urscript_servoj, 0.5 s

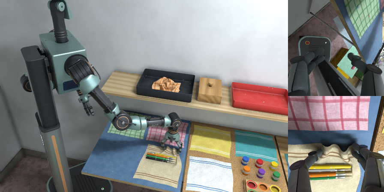R joints 23 23 58 21 -83 31, 513 -437 798, 0 0 -100, 73 -68 0, 76, tips 0 -44 147, 12 49 148, -12 50 148. L joints -48 -7 126 31 -74 80, 187 93 834, 14 -54 -83, 1 -84 55, 59, tips 0 39 146, 12 -38 146, -12 -38 146. Torso joints 810. Base. Camera -216 -1330 1975, 42 71 -56, 87 -49 2
servoj([0.3957, 0.3996, 1.0152, 0.3705, -1.4478, 0.5420]) # right
rq_move(101) # right
set_thumb([0.000, -0.044, 0.147]) # right
set_index([0.012, 0.049, 0.148]) # right
set_middle([-0.012, 0.050, 0.148]) # right
servoj([-0.8442, -0.1137, 2.1985, 0.5330, -1.2837, 1.3987]) # left
rq_move(135) # left
set_thumb([0.000, 0.039, 0.146]) # left
set_index([0.012, -0.038, 0.146]) # left
set_middle([-0.012, -0.038, 0.146]) # left
set_torso([0.810])
set_base([0.000, 0.000, 0.0000])

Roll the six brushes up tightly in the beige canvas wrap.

servoj([0.3776, 0.3972, 1.0398, 0.3741, -1.4581, 0.5511]) # right
rq_move(125) # right
set_thumb([0.000, -0.040, 0.145]) # right
set_index([0.012, 0.043, 0.146]) # right
set_middle([-0.012, 0.043, 0.146]) # right
servoj([-0.8441, -0.1145, 2.1992, 0.5322, -1.2846, 1.3987]) # left
set_base([0.000, 0.000, -0.0006])
